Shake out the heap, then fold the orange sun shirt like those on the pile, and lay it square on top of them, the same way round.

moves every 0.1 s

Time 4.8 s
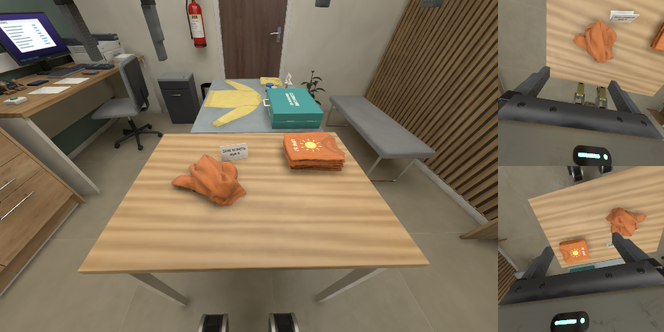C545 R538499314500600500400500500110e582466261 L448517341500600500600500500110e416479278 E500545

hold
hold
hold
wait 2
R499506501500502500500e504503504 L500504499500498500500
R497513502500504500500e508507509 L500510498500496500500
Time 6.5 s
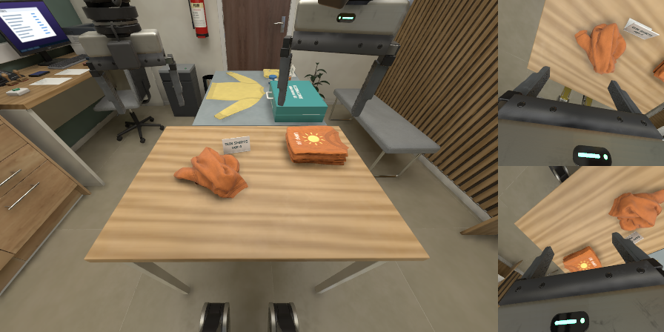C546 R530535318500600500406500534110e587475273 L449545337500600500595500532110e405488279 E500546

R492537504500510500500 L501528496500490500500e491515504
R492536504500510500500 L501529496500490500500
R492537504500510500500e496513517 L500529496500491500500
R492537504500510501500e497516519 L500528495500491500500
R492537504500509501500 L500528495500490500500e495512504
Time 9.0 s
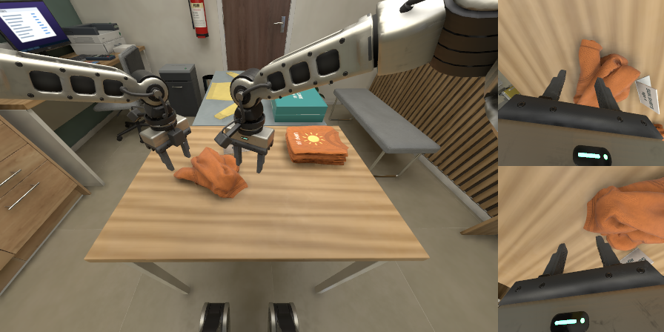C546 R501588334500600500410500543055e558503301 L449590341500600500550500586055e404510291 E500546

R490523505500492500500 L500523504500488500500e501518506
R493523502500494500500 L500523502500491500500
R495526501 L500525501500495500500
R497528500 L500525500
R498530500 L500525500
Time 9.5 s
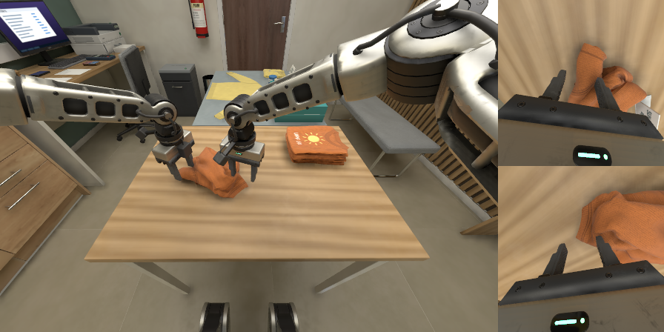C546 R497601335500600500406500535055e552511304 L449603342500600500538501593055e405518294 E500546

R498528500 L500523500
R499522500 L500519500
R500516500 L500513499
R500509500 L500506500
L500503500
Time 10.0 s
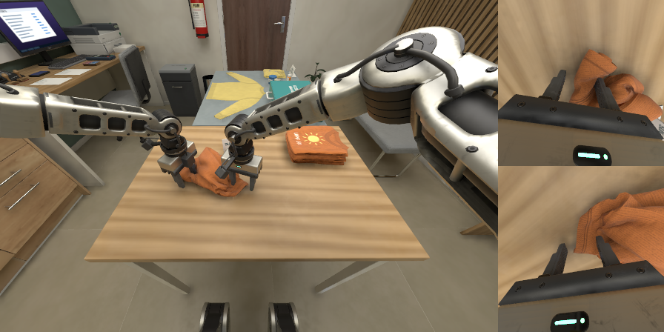C546 R497611335500600500406500535055e550518305 L449611343500600500538500592055e406522296 E500546

L500502500500500500500
hold
hold
R501502500500500500460 L500501499500500500460
R501502500500500500460 L499501499499500500460
R501502500499500499460 L499501500499500500460
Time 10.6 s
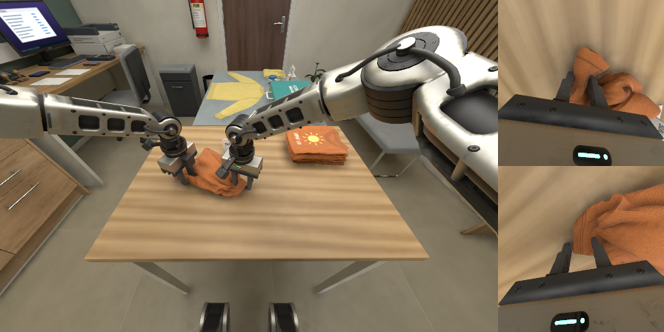C546 R497611335499600501406499535023e551518305 L449611342500600500538500593016e406522295 E500546

R501502499499500499490 L500501500500500500492
R501502499499500499493 L500501500500500500495
R502502499499500499493
R501502499
hold
R501502499500500500500
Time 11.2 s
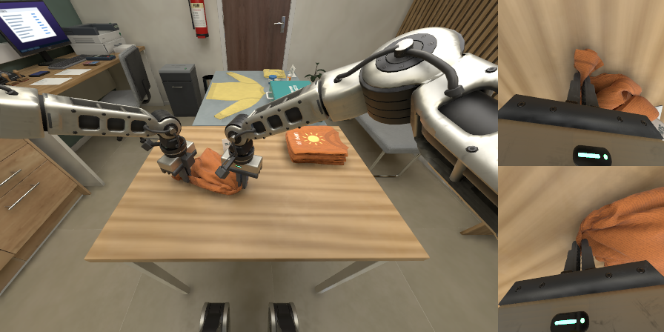C546 R497611335500600500406500535005e550518305 L449611342500600500538500593005e406523295 E500546

L500501500
hold
hold
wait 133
R502495497500503499500 L501494497500499500500
R502486494500506500500 L501485494501498500500
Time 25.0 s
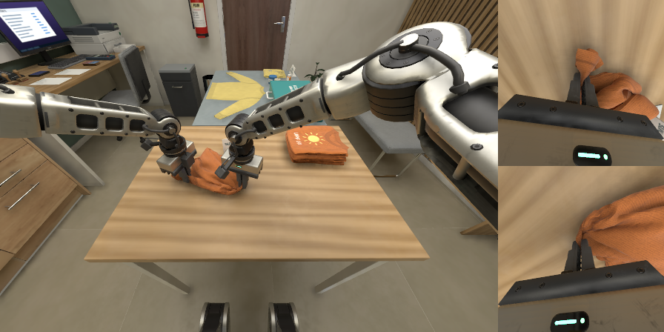C546 R497610334500600501407500537004e551517305 L449610341500600500537500593005e406522295 E500546

R503475491501510500495 L502474491502496500500
R503466489503513500500 L503466489503495500500e491477489
R504460488503515501500 L504461487503494500500
R505458489503516501500 L504458487503493500500
R506457492503517501500 L505457489503493499500
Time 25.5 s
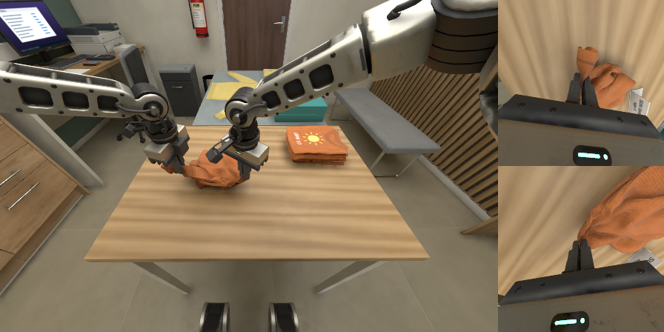C546 R499590329499600506420496560003e556501301 L451590335500600506527494596005e400511288 E500546

R506457494503517501500 L504457490503493499500
R506457497504516502500 L504458492505494500500
R506458500506516502500 L505458494507495500500e495479485
R507458502508515503500 L506458495508495499500e496479485
R507458502509514504500 L506457496508495498500e496482485
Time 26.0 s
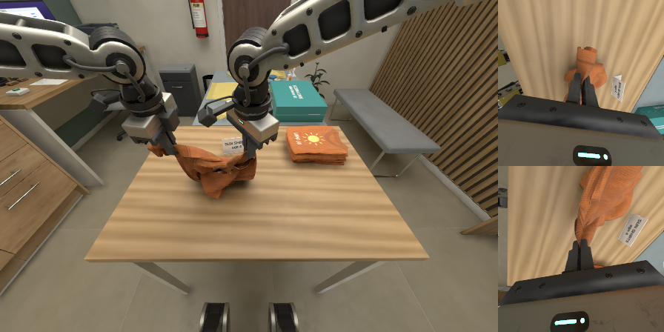C546 R503567328498598518441484579003e562485291 L454568332501598518517482597005e397501280 E500546

R508458502509514504500 L506457497509496499500e497484486
R509458503508515503500 L506458497509496499500e499484486
R509457503508515503500 L506458498509496499500
R508457502509514504500 L506457499509496499500
R508457502509514504500e506480473 L506456499509495499500
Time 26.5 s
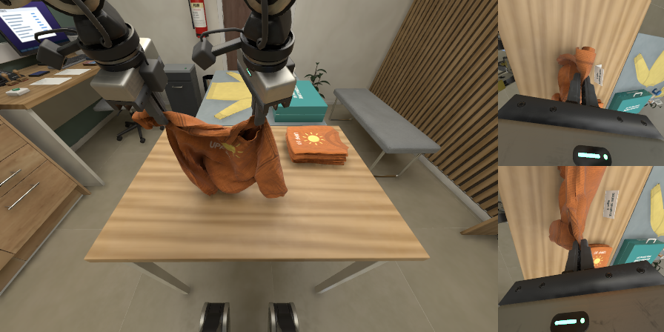C546 R507544329498594534465467588003e568472278 L457544330501594534509466594005e396492273 E500546

R508457502509514504500e507485478 L506456500509495498500
R507456503509512504500e511490483 L505456502509497499500
R506455504510509504500e513495488 L505456503510498499500
R506454506511507503500e512497489 L504455505512498499500
R506454507512506503500e510496488 L504454506513499499500
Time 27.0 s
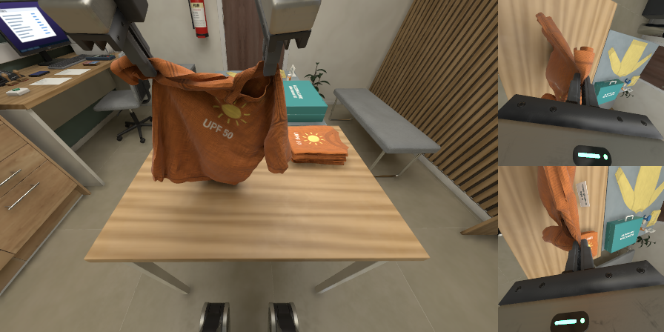C546 R511520332499586551484449585003e574467269 L459520332501586551503449586005e398485267 E500546

R505454508512505503500e509497491 L504453508512499500500
R505454510512505503500e507497492 L504453509512499500500
R505453512512505504500e503496491 L504453511512499499500
R505452512512504504500e503499496 L503453511512499499500
R504455511512504503500e501499497 L503455511512499499500
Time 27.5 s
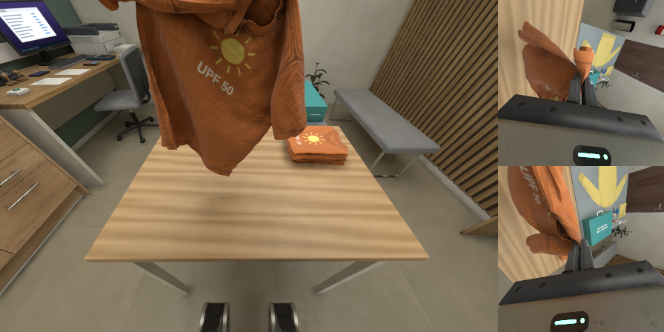C546 R513495337499573569495431573003e577466265 L461495337500573569501431573005e402478264 E500546

R504460511511504503500 L503459511511500500500
R502468508509503502500 L502468510509500500500
R501477506506502501500 L501477507506500500500
R501488504503501501500 L501488504
L500496501502500500500
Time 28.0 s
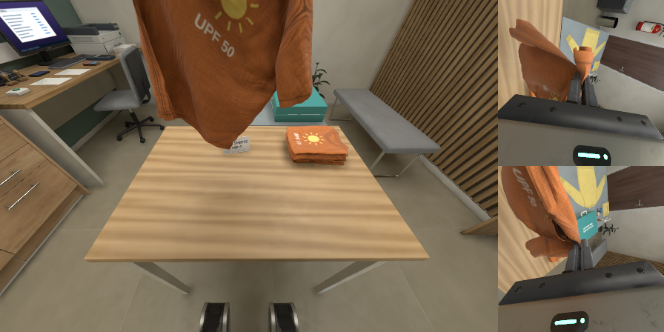C546 R515482340500564577500423564003e575465263 L462482341500565576501424565005e406475263 E500546

hold
hold
hold
hold
hold
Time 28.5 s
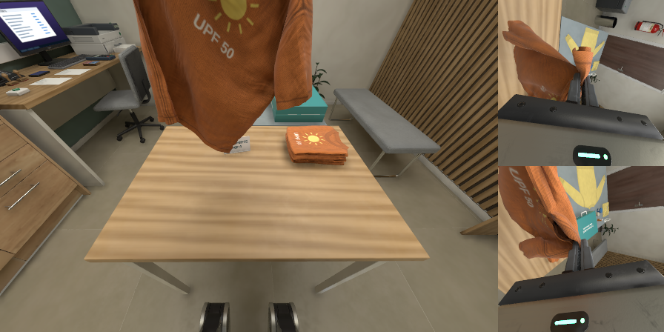C546 R515482340500564577500423564003e575465263 L462482340500564577501423564005e405475263 E500546

hold
hold
hold
hold
hold
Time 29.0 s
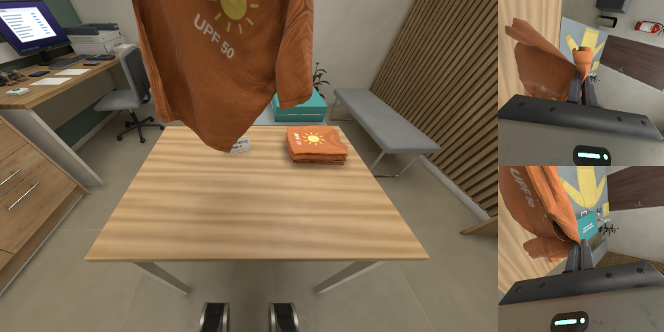C546 R515482340500564577500423564003e575465263 L462482340500564577501423564005e405475263 E500546

hold
hold
hold
hold
hold
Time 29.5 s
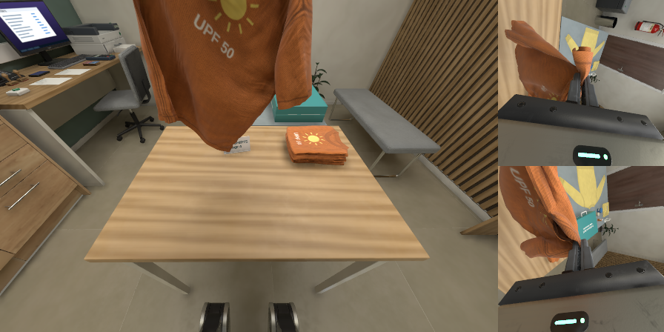C546 R515482340500564577500423564003e575465263 L462482340500564577501423564005e405475263 E500546

hold
hold
hold
hold
hold
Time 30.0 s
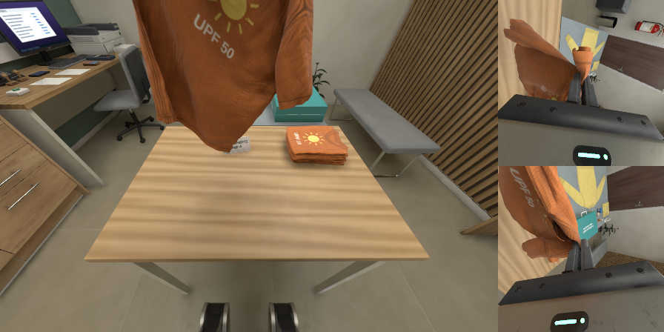C546 R515482340500564577500423564003e575465263 L462482340500564577501423564005e405475263 E500546

hold
hold
hold
hold
hold
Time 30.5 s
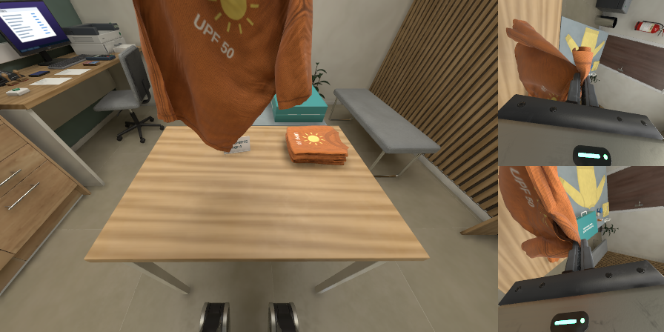C546 R515482340500564577500423564003e575465263 L462482340500564577501423564005e405475263 E500546

hold
hold
hold
hold
hold
hold
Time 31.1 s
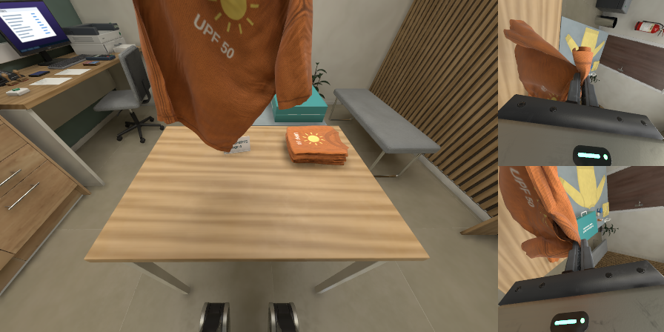C546 R515482340500564577500423564003e575465263 L462482340500564577501423564005e405475263 E500546

hold
hold
hold
hold
hold
R499504500500500502500
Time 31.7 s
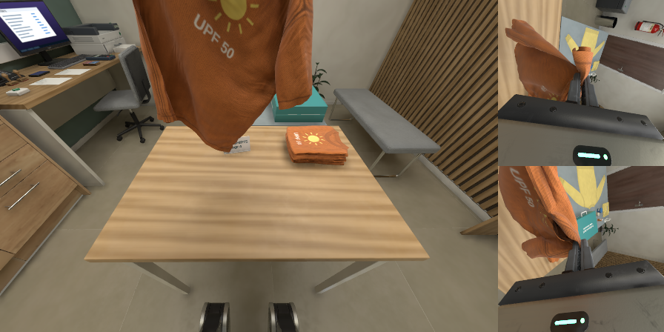C546 R514482340500564577501423564003e575465263 L462482340500564577501423564005e405475263 E500546

R498510499499500506500
R497516499498500510500
R496521500497499512500
R493524500497499514500
R491525499497499516500
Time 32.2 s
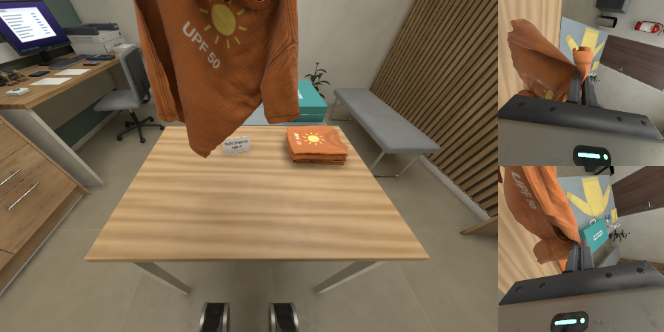C546 R512493340486566574516428567003e582468265 L462482340500564577501423564005e405475263 E500546

R489525499496499516500
R488524499496499516500e512508505
R487524500497499516500
R487523499497499516500
R485523499497499516500
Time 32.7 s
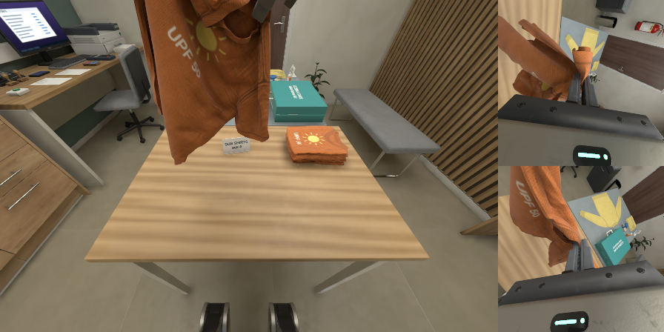C546 R505506340465563570534439572003e589473269 L462482340500564577501423564005e405475263 E500546

R483522499497498516500
R479522499497497516500
R477521500498498516500
R475521500498498516500
R473520499498497516500
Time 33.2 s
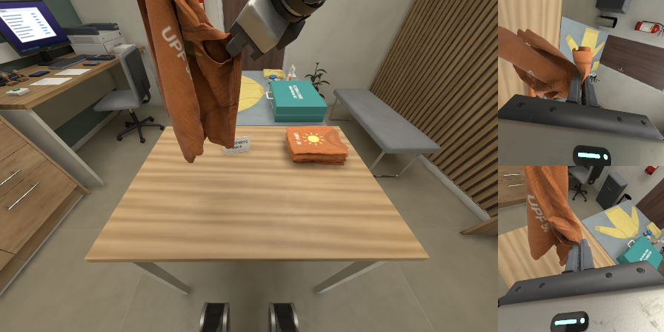C546 R493517340445552565547455576003e590478275 L462482340500564577501423564005e405475263 E500546

R473519498497497515500e492511517
R475517499497498514500
R479513499498499511500
R485508500499499508500
R493503500
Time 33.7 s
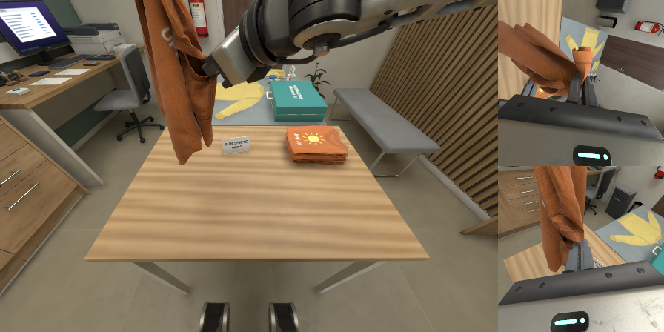C546 R482524339433542562552467579003e587486284 L462482340500564577501423564005e405475263 E500546

R498501500500500502500
hold
hold
hold
hold
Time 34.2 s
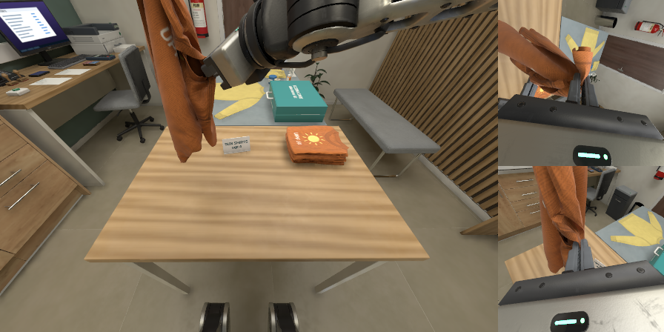C546 R482524339433541562553468579003e587487285 L462482340500564577501423564005e405475263 E500546

hold
R500500500500500500540
R500500500500500500540
R500500500500500500540
R500500500500500500538
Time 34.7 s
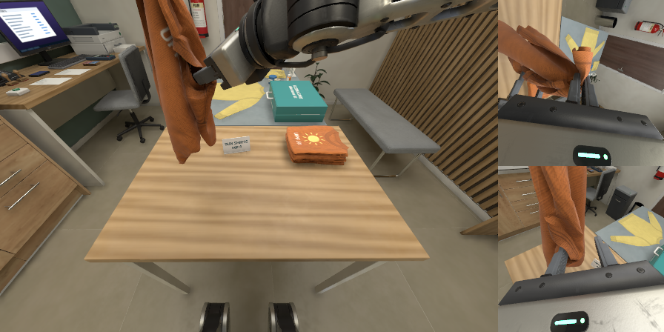C546 R482524339433541562553468579065e587487285 L462482340500564577501423564005e405475263 E500546

hold
hold
hold
R503497497
R507493493
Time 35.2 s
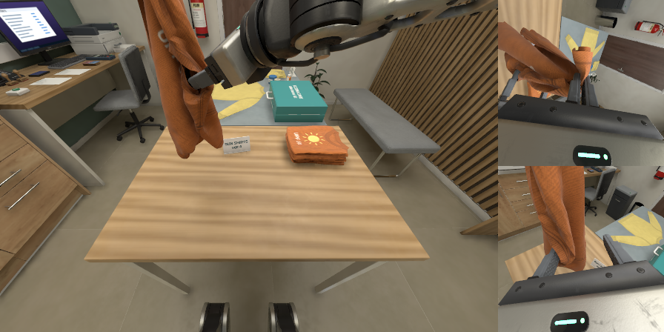C546 R483524338433541562553468579080e587487285 L462482340500564577501423564005e405475263 E500546

R513489488e511490485
R517487483
R519488481
R520492483500499502500
R519498486499498506500
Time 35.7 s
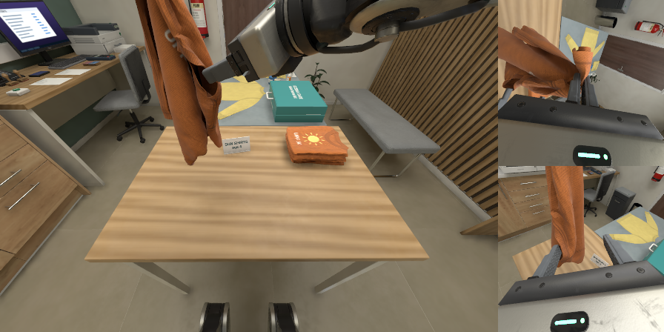C546 R492518330432540561553469579080e597485276 L462483340501564577501423564005e405475263 E500546

R518504488498496510500
R516510490498495513500
R515515492498495514500
R514521493499495514500
R514527493499495514500
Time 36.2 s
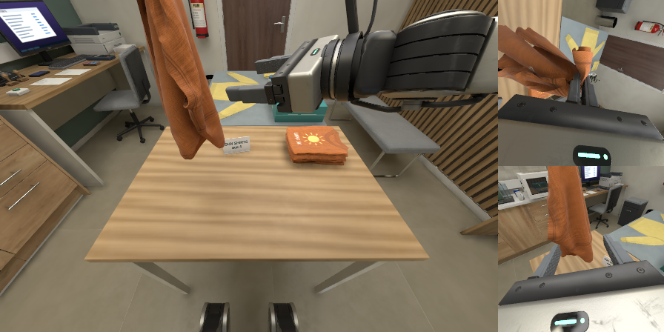C546 R500526325419523554551484584080e613505275 L462483340501564577501423564005e405475263 E500546

R513532495498495513500
R511534496498496512500
R508532497499497510500
R506528498499497508500
R504520500499498505500
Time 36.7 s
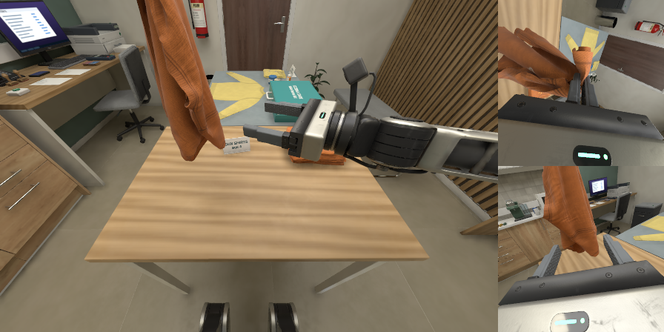C546 R505542323412509548547496588080e620534271 L462483340501564577501423564005e405475263 E500546

hold
R500502500
hold
R500501500500500500500
hold
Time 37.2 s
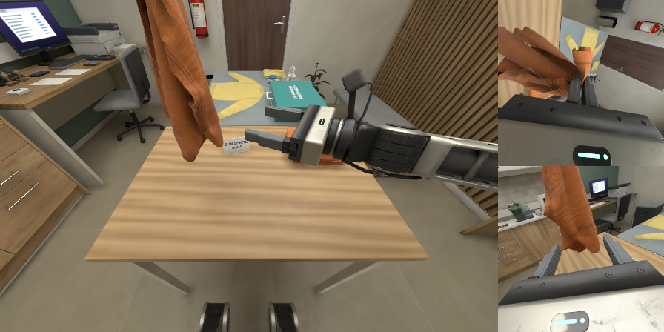C546 R505543323412508547547496588080e621538270 L462483340500564577501423564005e405475263 E500546

hold
hold
hold
hold
hold
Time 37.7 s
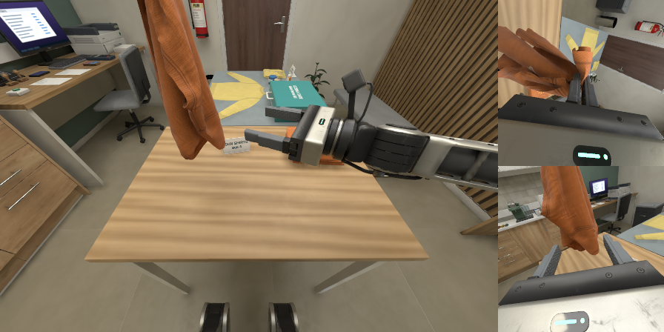C546 R505543323412508547547496588080e621538270 L462483340500564577501423564005e405475263 E500546

hold
hold
hold
hold
hold
